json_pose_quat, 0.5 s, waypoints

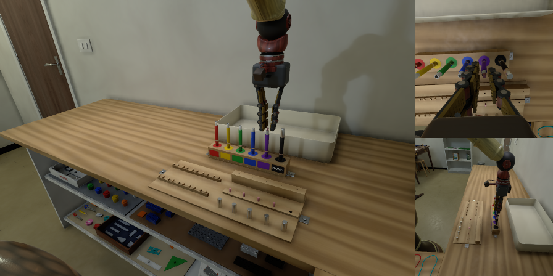R 772 -156 154, 1 0 -100, -19 -98 0, 16. Base. Camera 100 -235 436, 83 35 -44, 36 -93 -7
{"arm": {"position": [0.772, -0.156, 0.154], "rotation": [0.001, 0.995, -0.095, 0.004], "gripper": 0.016}, "base": [0.000, 0.000, 0.000]}

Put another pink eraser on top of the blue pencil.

{"arm": {"position": [0.756, -0.158, 0.173], "rotation": [0.001, 0.995, -0.095, 0.005]}}
